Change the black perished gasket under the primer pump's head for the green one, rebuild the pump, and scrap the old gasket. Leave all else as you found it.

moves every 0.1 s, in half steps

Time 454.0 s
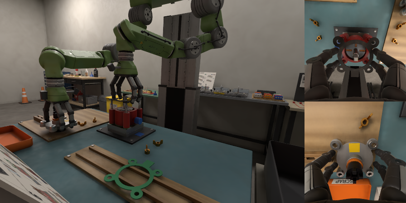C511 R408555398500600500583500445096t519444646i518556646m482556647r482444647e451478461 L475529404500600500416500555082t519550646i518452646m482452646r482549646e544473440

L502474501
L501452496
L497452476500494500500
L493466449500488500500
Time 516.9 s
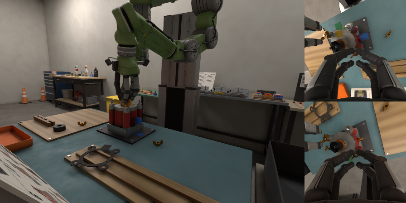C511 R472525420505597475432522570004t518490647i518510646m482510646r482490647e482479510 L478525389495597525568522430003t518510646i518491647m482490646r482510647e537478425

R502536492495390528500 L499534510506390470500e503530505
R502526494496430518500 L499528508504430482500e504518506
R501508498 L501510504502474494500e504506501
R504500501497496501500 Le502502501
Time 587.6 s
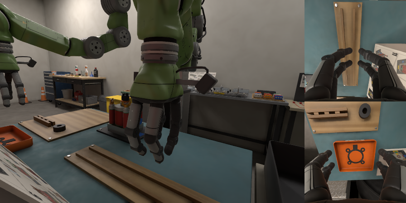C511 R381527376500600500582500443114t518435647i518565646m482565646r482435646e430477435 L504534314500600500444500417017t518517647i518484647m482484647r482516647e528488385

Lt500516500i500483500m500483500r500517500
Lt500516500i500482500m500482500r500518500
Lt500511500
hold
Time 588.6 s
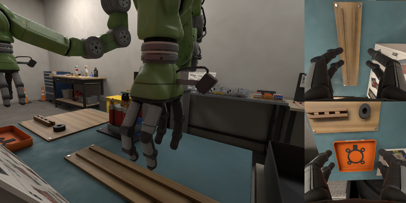C511 R381528376500600500582500443114t518435647i518565646m482565646r482435646e430477435 L504534314500600500444500417059t518538647i518462647m482462647r482538647e528488385

L502490501
hold
L501498503
hold
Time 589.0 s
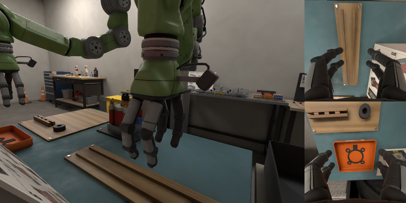C511 R381527376500600500582500443114t518435647i518565646m482565646r482435646e430477435 L505533314500600500444500417059t518538647i518462647m482462647r482538647e528487385

hold
hold
hold
hold
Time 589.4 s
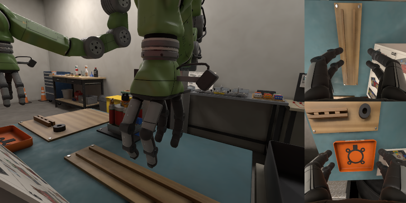C511 R381528376500600500582500443114t518435647i518565646m482565646r482435646e430477435 L504533314500600500444500417059t518538647i518462647m482462647r482538647e528487385

done
